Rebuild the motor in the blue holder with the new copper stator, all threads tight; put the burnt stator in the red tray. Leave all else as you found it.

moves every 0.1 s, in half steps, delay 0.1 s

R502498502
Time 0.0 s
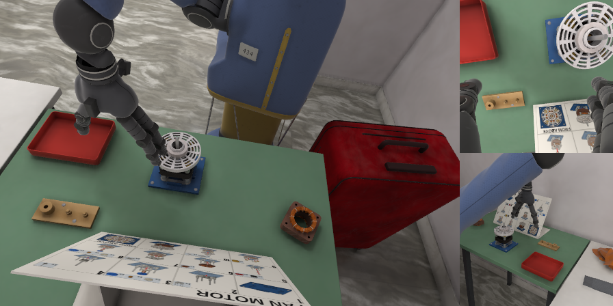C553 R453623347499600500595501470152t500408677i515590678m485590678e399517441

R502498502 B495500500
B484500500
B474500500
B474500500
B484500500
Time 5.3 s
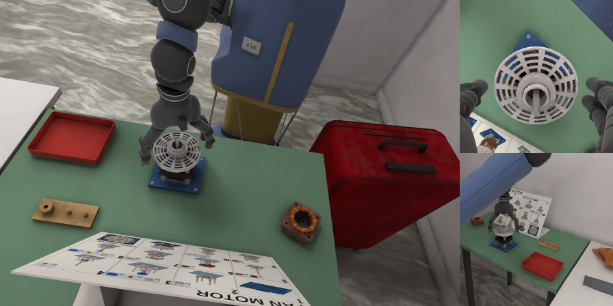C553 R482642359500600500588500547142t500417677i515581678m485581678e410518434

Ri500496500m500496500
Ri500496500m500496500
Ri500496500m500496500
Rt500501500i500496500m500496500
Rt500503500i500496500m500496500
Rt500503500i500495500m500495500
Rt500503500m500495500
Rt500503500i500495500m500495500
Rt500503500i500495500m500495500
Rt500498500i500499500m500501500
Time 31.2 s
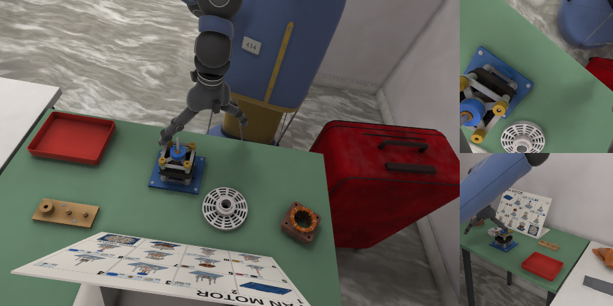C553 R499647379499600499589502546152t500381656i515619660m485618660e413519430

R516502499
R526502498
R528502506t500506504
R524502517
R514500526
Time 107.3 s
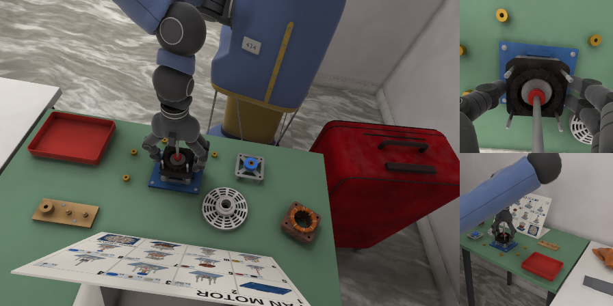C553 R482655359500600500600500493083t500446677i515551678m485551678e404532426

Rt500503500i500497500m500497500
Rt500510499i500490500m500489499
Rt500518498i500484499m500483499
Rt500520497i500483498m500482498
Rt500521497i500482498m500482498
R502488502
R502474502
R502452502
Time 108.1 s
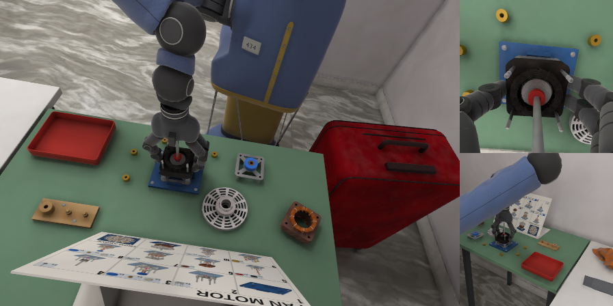C553 R482655359500600500600500493078t500449677i515550678m485549678e404532426

R502434502
R502420502e508466529
R502416500e513462530
R502408500e515460534
R502402502e515462534
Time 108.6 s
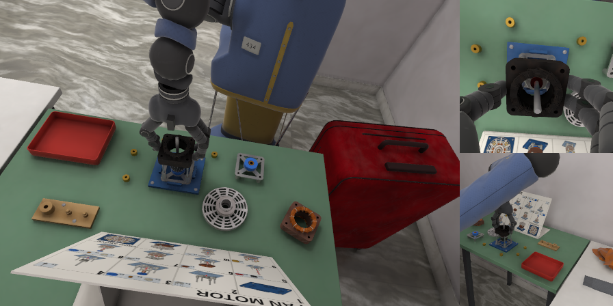C553 R482639359500600500600500492078t500449677i515550678m485549678e405524432

R497406503e512464536
R485420505e506472536
R464446512e495478544
R442470516e490476559
R419494523e475490565
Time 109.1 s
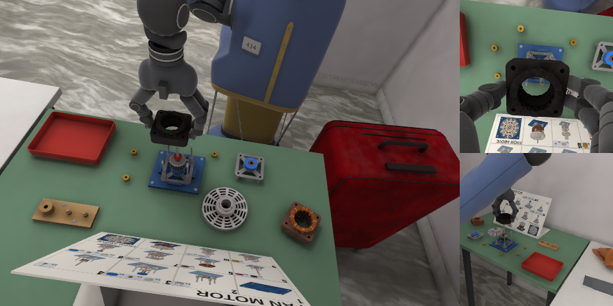C553 R478620360500600500600500492078t500449677i515550678m485549678e407516443

R408510528500502502500e458514560
R404526529e445532551
R405536526500502502500e445538547
R408542528e444542545
R408542528e446546544
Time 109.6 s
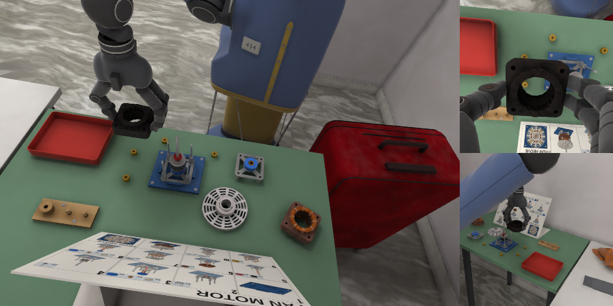C553 R454625367501600500600499492078t500449677i515550678m485549678e396520459

R408542528500502502500e448546546
R408540528e451546547
R408540528498502502500e446560544
R408540528e446566544
R406542528e454562545
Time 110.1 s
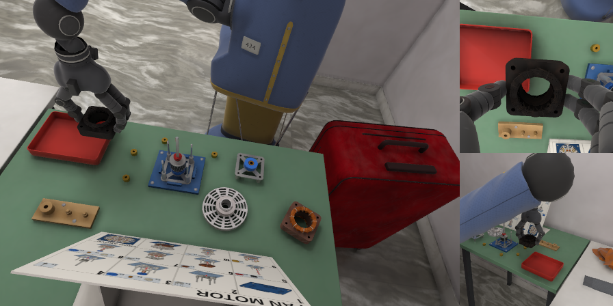C553 R429638374501600500600499491078t500449677i515550678m485549678e382533471

R409540526500502502500e463552545
R421532523e471544537
R438524517e478534529
R466510511e487520517
Re495508505
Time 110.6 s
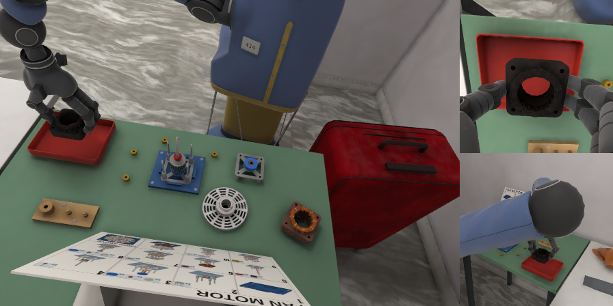C553 R407650381501600500599499490078t500449677i515550678m485549678e372546482

hold
hold
hold
hold
R502506500
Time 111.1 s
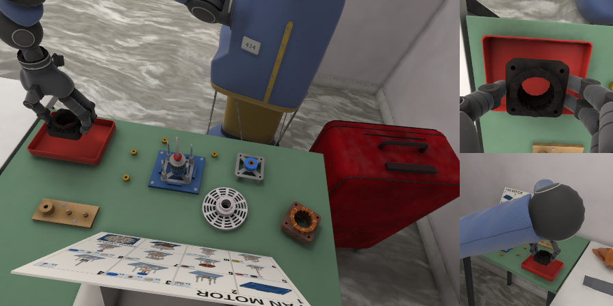C553 R406650381500600500599500490078t500449677i515549678m485549678e372547483

R502522500
R502532500
R502532500e492516493
R502526502498498500500e495514495
R502514502e496512499
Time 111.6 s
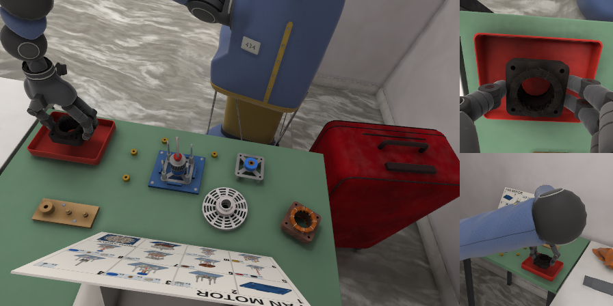C553 R405658381500600501599500490078t500449677i515549678m485549678e371550481

R504502501e498510498
Re498506500
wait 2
R502498502t500511499i500491499m500491499
Rt500499500i500499500m500499500
Rt500499500i500502500m500502500
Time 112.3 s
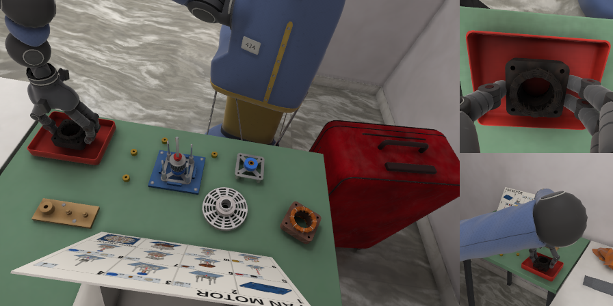C553 R406661381500600500600500491079t500448677i515550678m485549678e370551481

Rt500498500i500503500m500503500
Rt500497500i500504500m500504500
Rt500493500i500508500m500508500
Rt500491500i500509500m500509500
Rt500494500
Ri500503500
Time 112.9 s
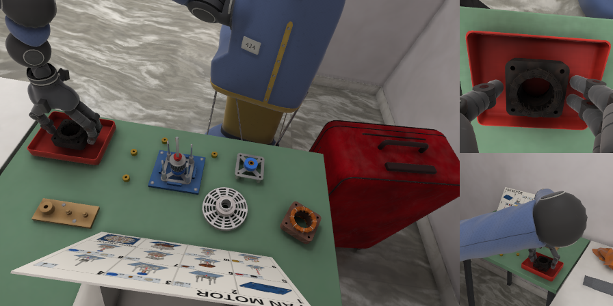C553 R406661381500600500600500490098t500439677i515559678m485559678e370551481

hold
R502484502
R502462502
R512442497
R527432492502502502500e519462492
R550434483502504502500e526454476
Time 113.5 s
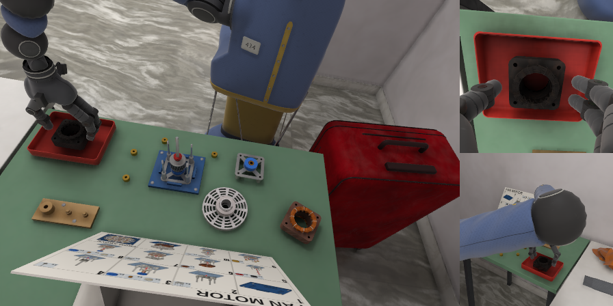C553 R406655381500600499600500490101t500438677i515561678m485561678e371549482

R575440476500506500500e532454460
R590450471500508500500e535456452
R598452469500508500500e539454445
R600450468502508498500e541456444
R602448468502508498500e544458446
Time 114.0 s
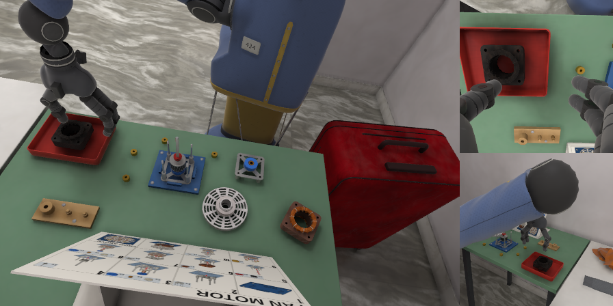C553 R425640374499600500599501485101t500438677i515561678m485561678e380535471

R601448466500508498500e546460445
R601448466500508498500e548462447
R601452466500508498500e549464444
R603458466500508498500e551468442
R605468465500508498500e552474438
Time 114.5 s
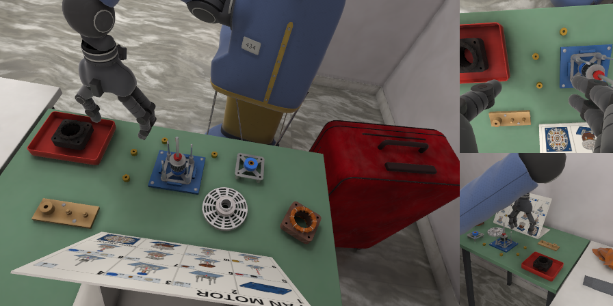C553 R451627365499600500597501477101t500438677i515561678m485561678e394523456

R609484464500508498500e553482431
R611494462500508498500e554488427
R611498462500508498500e556492427
R611500464500508498500e558494428
R609500466500510498500e560496428
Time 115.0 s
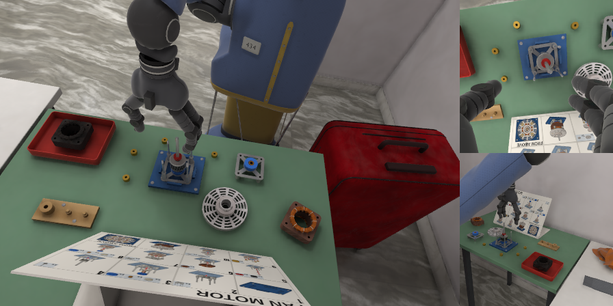C553 R479624354499600500595501470101t500438677i515561678m485561678e410516437

R611504464500510498500e560500428
R609514464500508498500e562508427
R607522463500508498500e564514425
R605528465498508498500e564518425
R605532465498508498500e566522427
